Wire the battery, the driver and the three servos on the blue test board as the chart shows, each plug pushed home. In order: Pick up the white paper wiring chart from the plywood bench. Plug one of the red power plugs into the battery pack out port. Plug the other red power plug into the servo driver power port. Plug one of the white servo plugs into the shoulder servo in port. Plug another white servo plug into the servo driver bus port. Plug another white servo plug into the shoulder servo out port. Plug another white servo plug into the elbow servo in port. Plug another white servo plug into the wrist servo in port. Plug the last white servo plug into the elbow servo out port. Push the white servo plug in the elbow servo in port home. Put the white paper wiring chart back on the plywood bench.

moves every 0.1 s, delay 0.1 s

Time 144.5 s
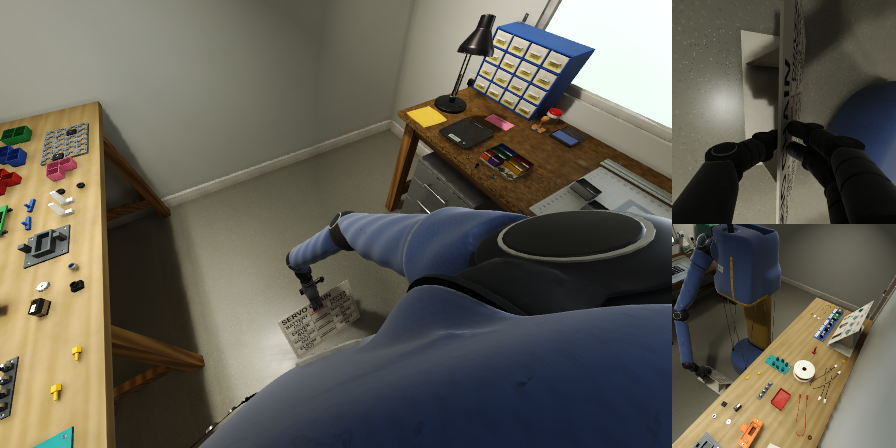C554 R472828354516595473549469418016t500481681i515519681m485521682e510652354

Rt500447497i500558495m500549497
Rt500470493i500533492m500528495
R500498500t500486495m500519494
Rt500490496
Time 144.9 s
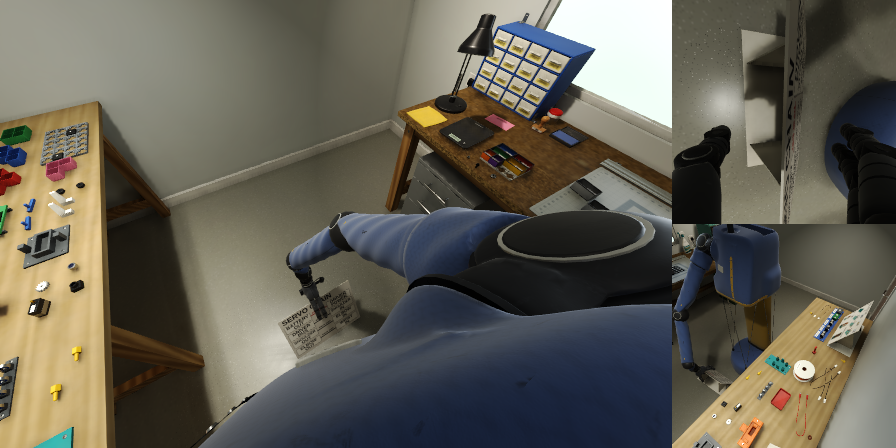C554 R472829354516595474549469418146t500414680i515586679m485580682e510653353

R499496500t500500497i500497499m500503497
R497482504t500511499i500488500m500491499
R495465509i500488500m500489500
R493446512t500512500i500489500m500489500
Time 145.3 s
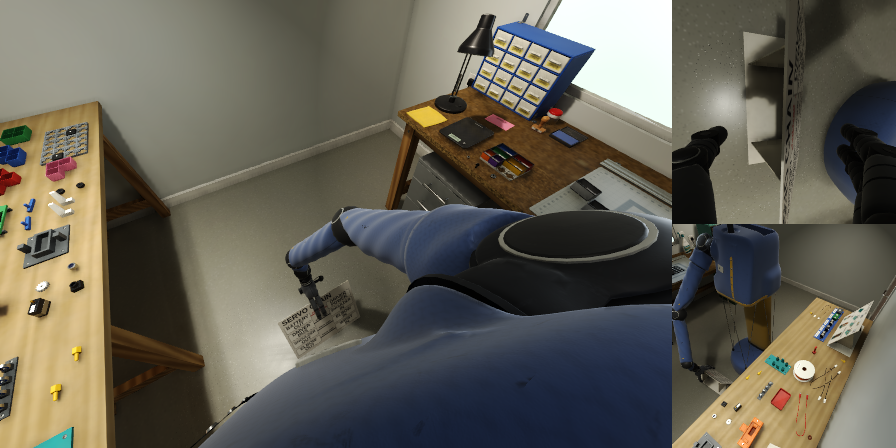C554 R471824356516595474549470418142t500416677i515581678m485581679e512650357

R490433511t500508500i500489500m500489500
R488424509t500507500i500489500m500489500e520451546
R487418503t500505500i500489500m500489500
R488415499498500499500t500506500i500489500m500489500
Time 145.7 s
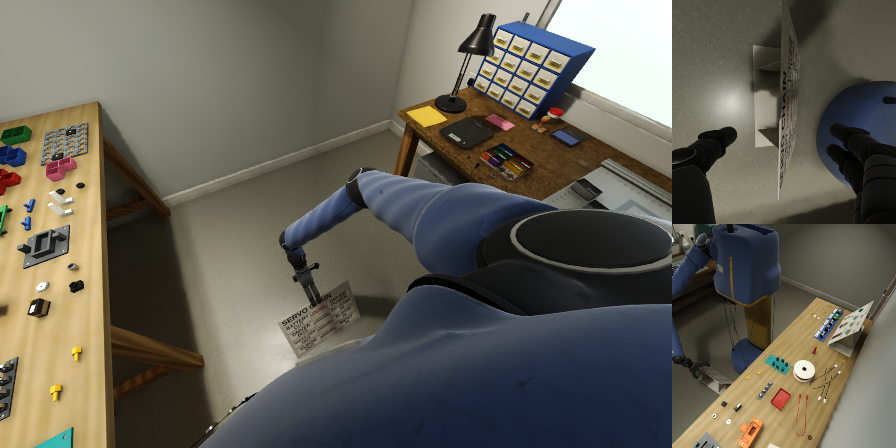C554 R466795360515596475549471418118t500427677i515568678m485568679e522632377

R488414496t500507500i500489500m500489500
R488414496t500508500i500488500m500489500e512452528
R488415496t500509500i500488500m500489500
R487415495t500509500i500488497m500489498
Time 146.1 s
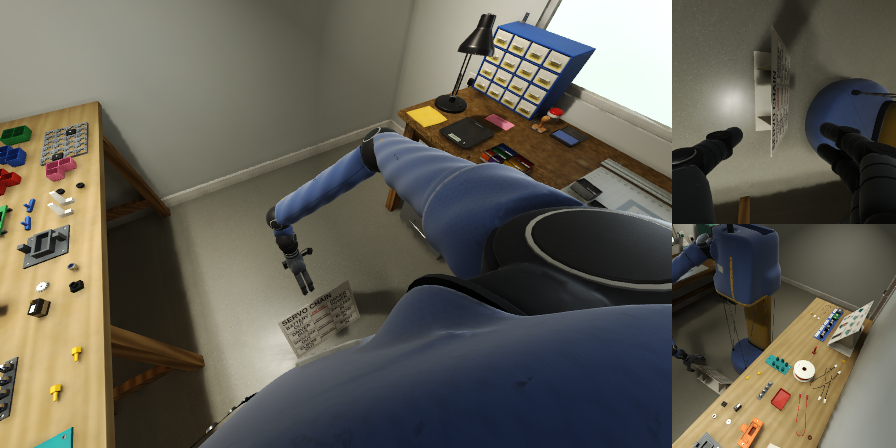C554 R461758359515596475549471418097t500435677i515554678m485555678e531610392

R487415495t500509499i500488491m500488492
R487414495t500509499i500488485m500488487e502454516
R487414495t500509499i500488485m500488484e500451515
R487415495t500511494i500489490m500489489
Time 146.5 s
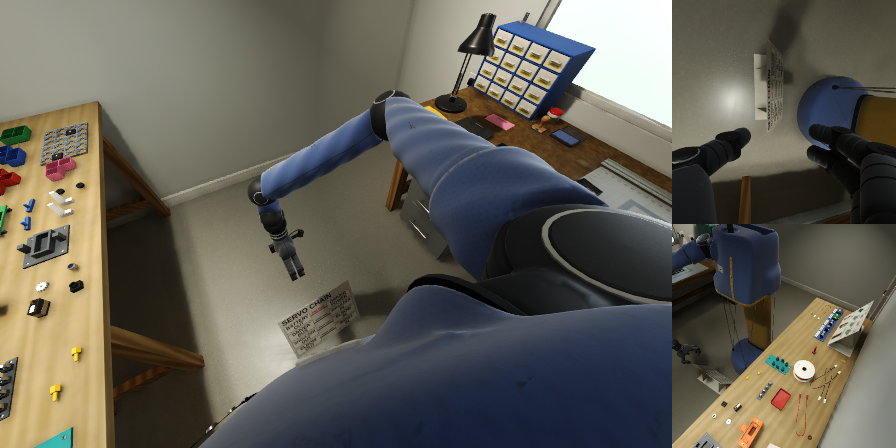C554 R456721357515596475549471418070t500446676i515538667m485539669e535590400

R487415495t500512489i500490496m500490494
R487414495t500512485i500490499m500490498
R487414495t500512487i500495499m500494499e497451507
R487415495t500510493i500495500m500495500e493451505
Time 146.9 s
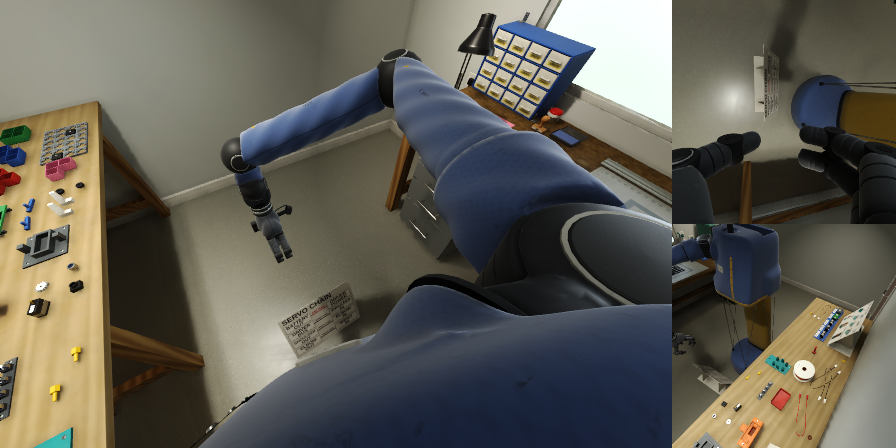C554 R451685356515596475549471418042t500462664i515526660m485527660e536570405

R487415495t500507497i500496500m500495500e494451502
R486414495t500506499e493450502
R486413495t500505500e492441499
R489428494t500507500e492439496
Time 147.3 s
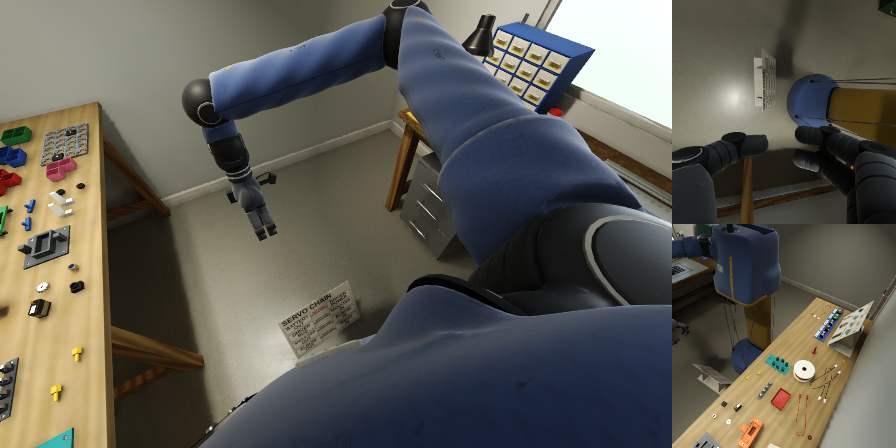C554 R446648354515596475549471418028t500471658i515521660m485521660e534547406

R491442496e494434493
R494464496t500499500e496451493
R496477498499501499500t500502499i500497499m500497499e498468494
R497489499t500499500i500499500m500499500e500484497
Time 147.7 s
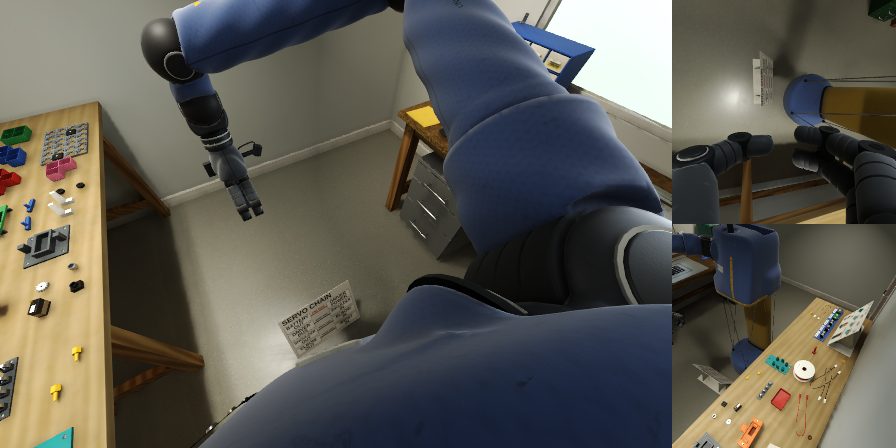C554 R443628353516595474549470418023t500475658i515521660m485521660e532523404

R499495499499500500500t500504499i500497499m500497499
Rt500502500i500501500m500501500
hold
Rt500500501m500502501
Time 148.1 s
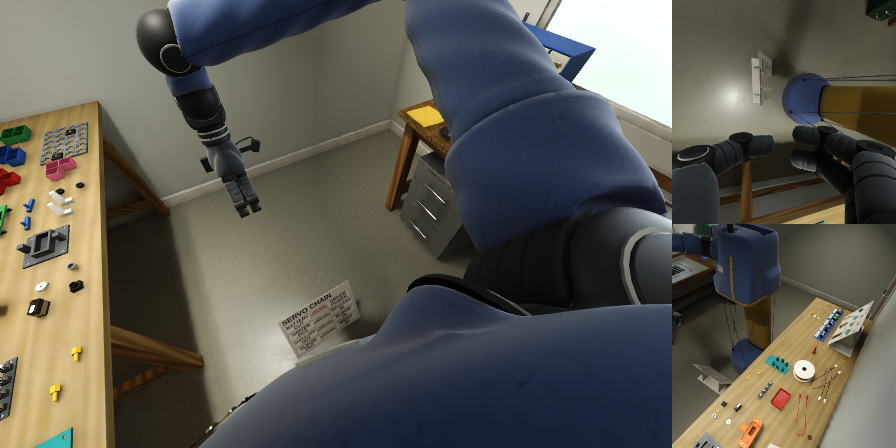C554 R443626353516595473549469418019t500478658i515519660m485519659e531518403

B500500502
B499501507
R499499499 B497501514
B496501521
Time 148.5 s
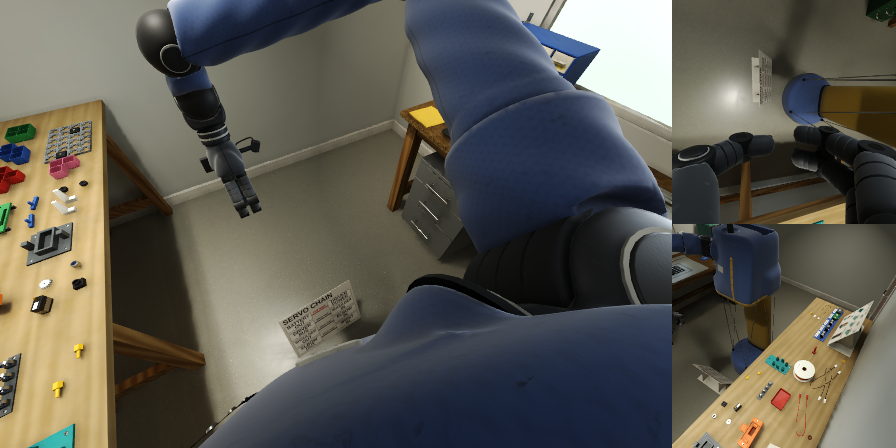C554 R443626353516595473549469418020t500478659i515520660m485520660e532518403

B495502528
B494503535
B494503541
B493503547
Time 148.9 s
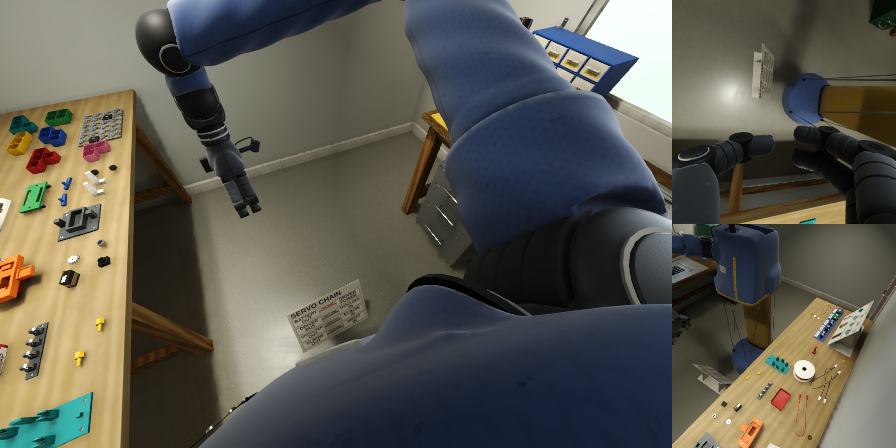C554 R443626353516595473549469418020t500478659i515520660m485520660e534518403

B491504553
B490505558
B489505563
B488505568
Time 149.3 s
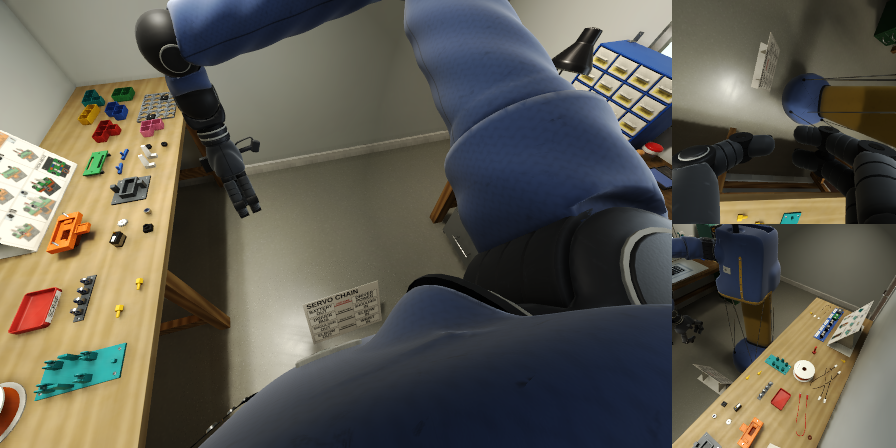C554 R443626353516595473549469418020t500478659i515520660m485520660e536518402

B488505571
B487505576
B487505578
B487505580
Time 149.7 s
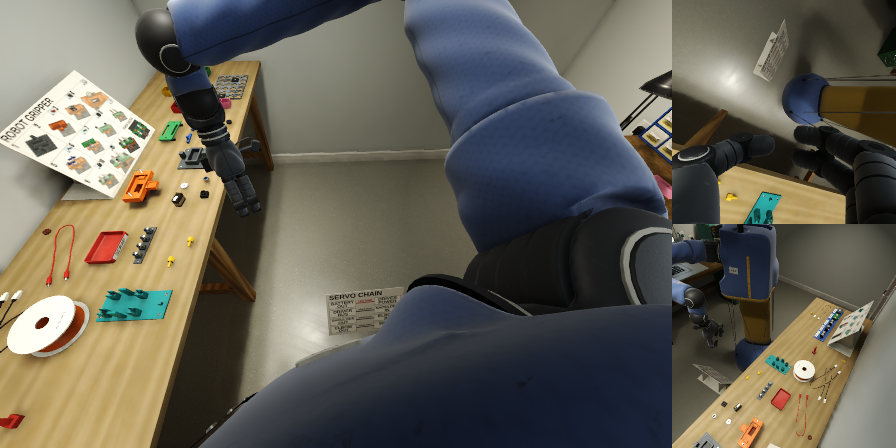C554 R443626353516595473549469419020t500478659i515520660m485520660e536518403

B486506583
B485506585
B485506585
B486506585
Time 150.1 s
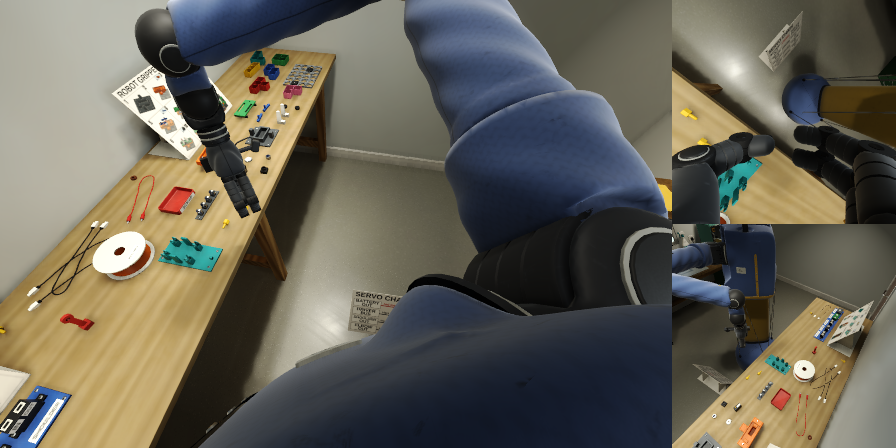C554 R443626353516595473549469419020t500478659i515520660m485520660e537518402

B486506585
B486506584
B486505582
B486505580
